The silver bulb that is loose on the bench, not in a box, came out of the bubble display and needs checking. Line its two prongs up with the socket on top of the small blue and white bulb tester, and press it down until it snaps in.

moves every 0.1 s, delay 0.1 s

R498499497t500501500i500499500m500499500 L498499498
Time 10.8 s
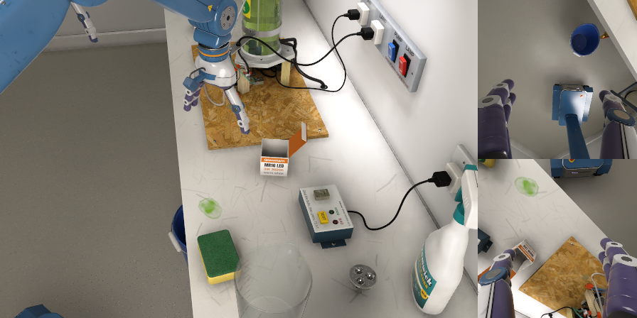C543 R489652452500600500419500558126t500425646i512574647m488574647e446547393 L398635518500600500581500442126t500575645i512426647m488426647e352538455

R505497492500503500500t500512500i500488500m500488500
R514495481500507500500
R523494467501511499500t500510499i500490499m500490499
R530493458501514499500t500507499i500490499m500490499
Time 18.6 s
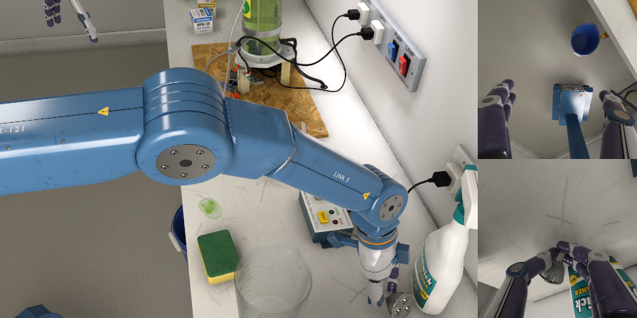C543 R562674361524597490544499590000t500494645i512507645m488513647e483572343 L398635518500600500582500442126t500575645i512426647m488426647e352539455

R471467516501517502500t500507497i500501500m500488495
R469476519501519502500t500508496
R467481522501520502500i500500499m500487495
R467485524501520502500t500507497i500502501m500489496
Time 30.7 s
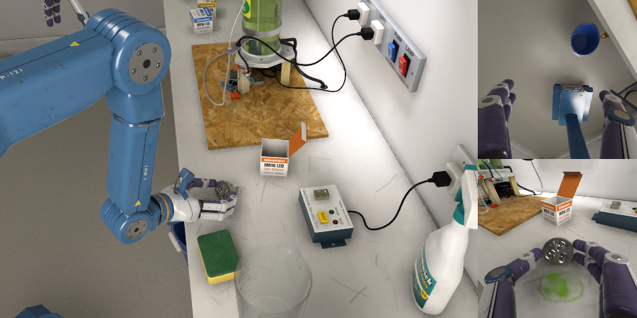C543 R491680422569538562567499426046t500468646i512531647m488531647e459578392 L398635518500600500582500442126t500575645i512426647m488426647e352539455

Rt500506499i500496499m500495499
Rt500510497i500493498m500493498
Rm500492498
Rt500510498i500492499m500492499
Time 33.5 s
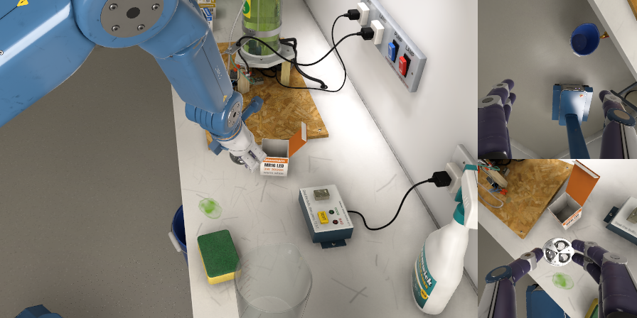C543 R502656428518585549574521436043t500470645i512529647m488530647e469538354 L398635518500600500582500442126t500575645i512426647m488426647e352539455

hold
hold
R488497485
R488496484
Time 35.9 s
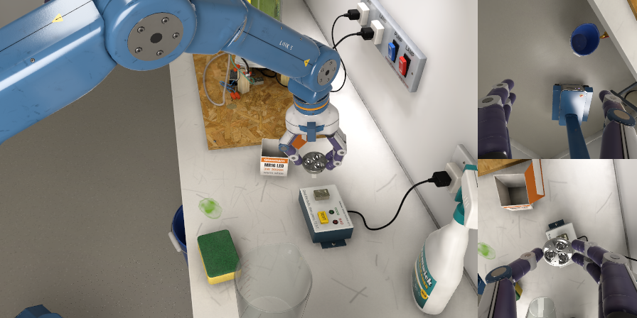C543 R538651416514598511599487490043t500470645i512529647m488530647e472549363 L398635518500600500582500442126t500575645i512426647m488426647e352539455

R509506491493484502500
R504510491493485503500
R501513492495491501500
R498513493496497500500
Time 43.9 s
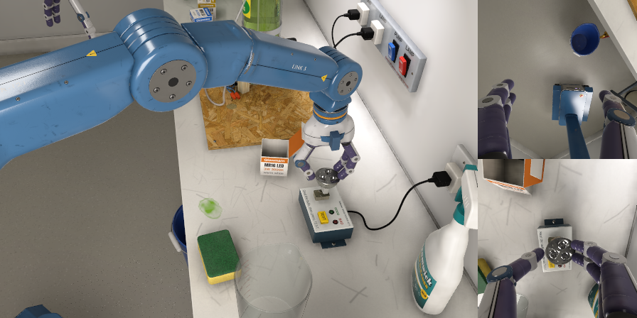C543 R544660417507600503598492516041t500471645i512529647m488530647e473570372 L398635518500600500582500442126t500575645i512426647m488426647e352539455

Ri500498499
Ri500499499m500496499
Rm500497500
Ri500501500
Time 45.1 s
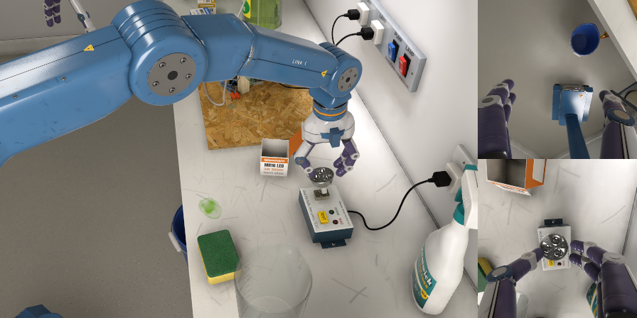C543 R544657417508600504598491516039t500471645i512528646m488526646e473567371 L398635518500600500582500442126t500575645i512426647m488426647e352539455

R488500490
hold
hold
hold
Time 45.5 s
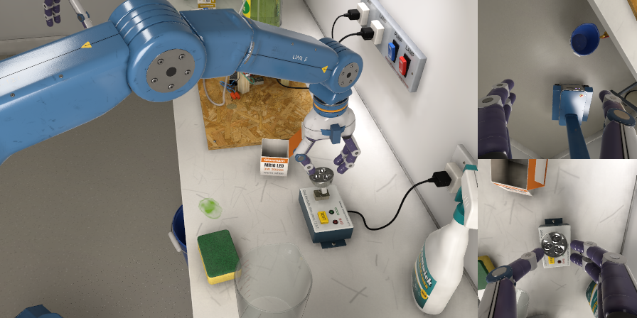C543 R544655417508600504598492516040t500471645i512528646m488528646e473565370 L398635518500600500582500442126t500575645i512426647m488426647e352539455

R488504491
hold
R488503491
hold
R488504491
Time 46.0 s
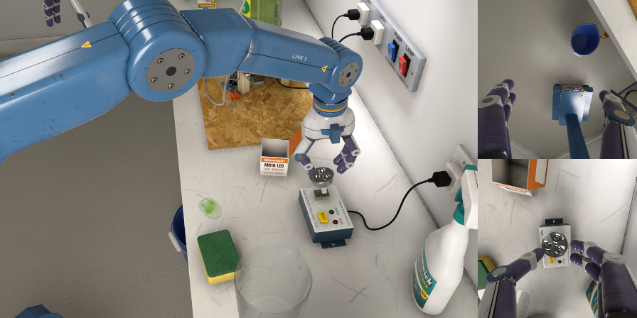C543 R543655417508600504598492516040t500471645i512528646m488528646e473565370 L398635518500600500582500442126t500575645i512426647m488426647e352539455

hold
hold
R489505492499501501500t500507500i500494500m500493500
R489506492t500512500i500489500m500488500
R490506493499500500500t500512500i500489500m500488500
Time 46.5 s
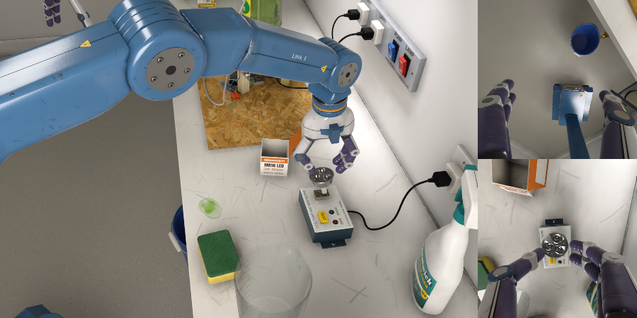C543 R543656417508600504598491515033t500474645i512525646m488525647e473564370 L398635518500600500582500442126t500575645i512426647m488426647e352539455

R490506493t500502500i500499500m500498500
Rt500511496i500492498m500492497
R490505492499501501500t500503499i500498500m500498499
R490505491t500512496i500491497m500490497
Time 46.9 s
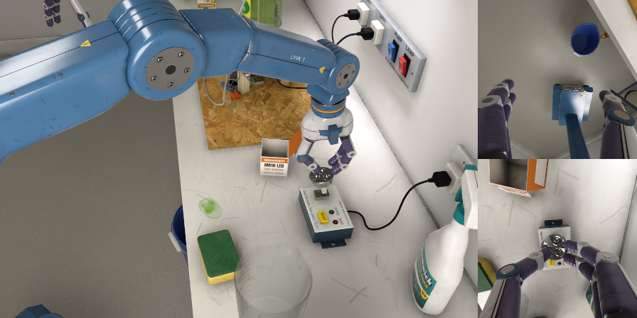C543 R543656418510599504598490516011t500487643i512515645m488514645e473565371 L398635518500600500582500442126t500575645i512426647m488426647e352539455

R489506491t500498502i500499501m500500501
R489506491t500504499i500496499m500497499
R489507491t500495503i500501502m500503502
R491507490
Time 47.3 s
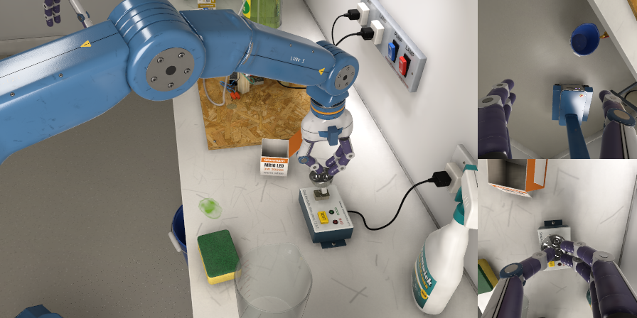C543 R543657418510599504598490515005t500489643i512512645m488511645e473565371 L398635518500600500582500442126t500575645i512426647m488426647e352539455

R492507490
R492507489
R492507489
R492506488
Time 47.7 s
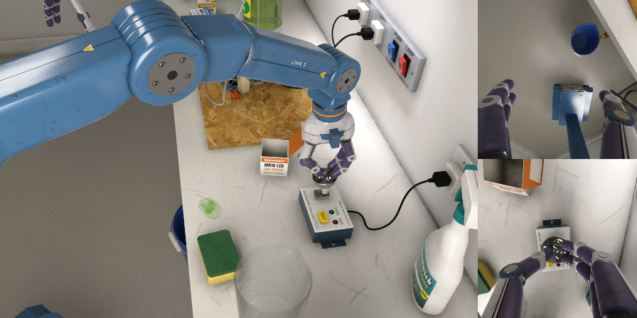C543 R544658418510599504598490515011t500485646i512514647m488513646e473567371 L398635518500600500582500442126t500575645i512426647m488426647e352539455

R492508488
R491510489
R490513490t500499500
R489516490
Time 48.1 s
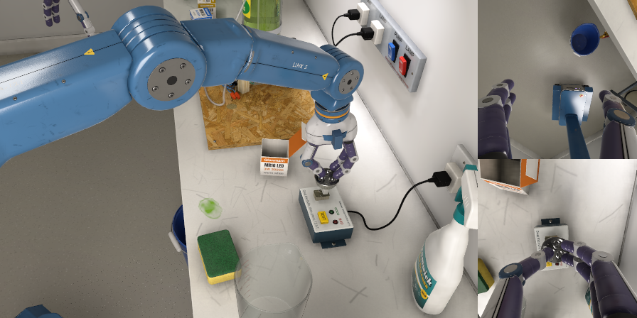C543 R545659417510599504598490515010t500486645i512514647m488513646e474569371 L397635518500600500582499442126t500575645i512426647m488426647e352539455

R489517490
R489518490
R489520489t500497502
R490522489t500496503
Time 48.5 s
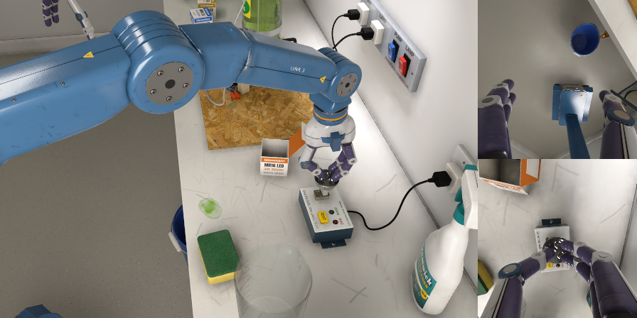C543 R545660417510599504598490515008t500488643i512514647m488513646e474570371 L397634518501600500582499442126t500575645i512426647m488426647e352539455

R491524490t500494503
Rt500498501i500497499m500497499
Rt500502500i500495498m500495498
Rt500504500i500494498m500493498
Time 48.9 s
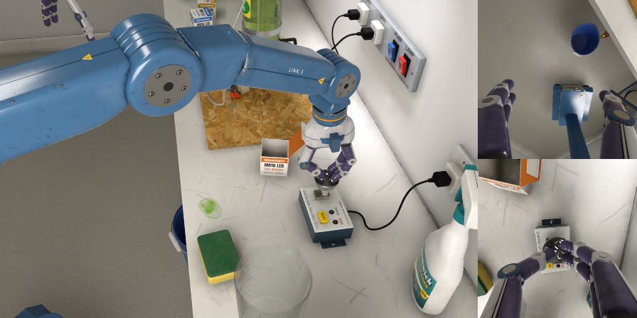C543 R545660417510599504598489515007t500488642i512512646m488513646e474572372 L396634518501600500582499442126t500575645i512426647m488426647e352539455

Rt500506499i500493497m500492498
R488520489498500503500t500503500i500495499m500494499
R486513488t500486508i500512506m500511506
R484502488t500453511i500540509m500536509
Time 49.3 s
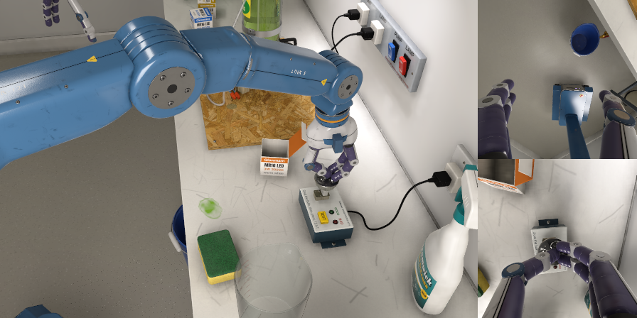C543 R546661417511599504598488516000t500495640i512506643m488507643e474572372 L397634518501600500582499442126t500575645i512426647m488426647e352539455

R484487488499501503500t500438507i500561505m500556506
R483473488499501502500t500439501i500547499m500548500
R483462488500501500500t500460493i500533494m500535495
R478460486m500518495
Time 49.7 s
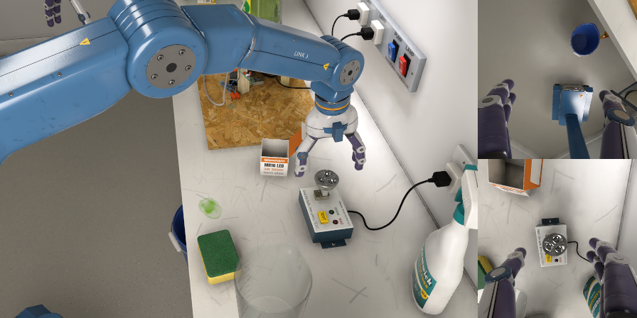C543 R545651417511599505598489515110t500434649i512562650m488561651e473563369 L398635518500600499582500442126t500575645i512426647m488426647e352539455

R472466483t500493497m500509497
R469471483
R473479484t500502500
R481485487499501500500
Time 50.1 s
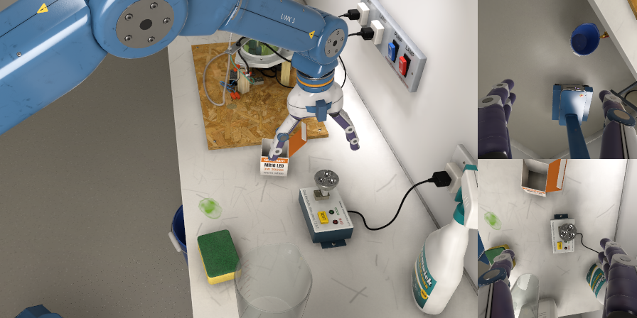C543 R534638413510599505598489516126t500423645i512574647m488573647e470544360 L398635518500600499582500442126t500575645i512426647m488426647e352539455

R489493491
R495497494
hold
hold
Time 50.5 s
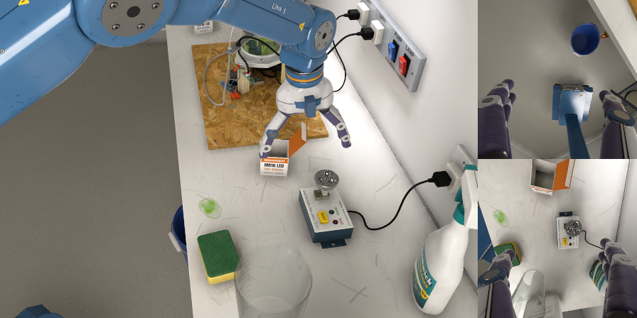C543 R531635411510599505598489515126t500425645i512574647m488573647e469538356 L398635518500600500582500442126t500575645i512426647m488426647e352539455

hold
hold
R500498495
hold
hold
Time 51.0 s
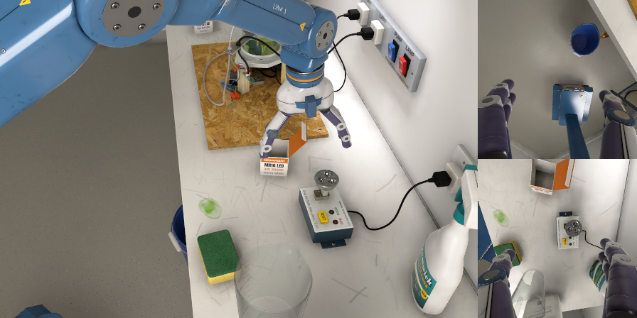C543 R531635411510599504598489515126t500425645i512574647m488573647e469539356 L398635518500600500582500442126t500575645i512426647m488426647e352539455

hold
hold
R498499496
hold
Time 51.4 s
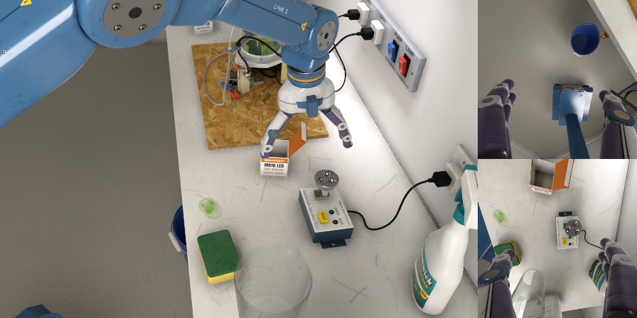C543 R531635411510599504598490515126t500425645i512574647m488573647e469539356 L398635518500600500582500442126t500575645i512426647m488426647e352539455

hold
hold
hold
hold
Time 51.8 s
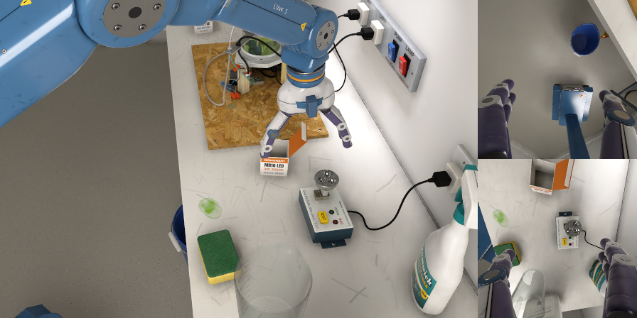C543 R531636411510599504598489515126t500425645i512574647m488573647e469539356 L398635518500600500582500442126t500575645i512426647m488426647e352539455

hold
hold
hold
hold
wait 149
done
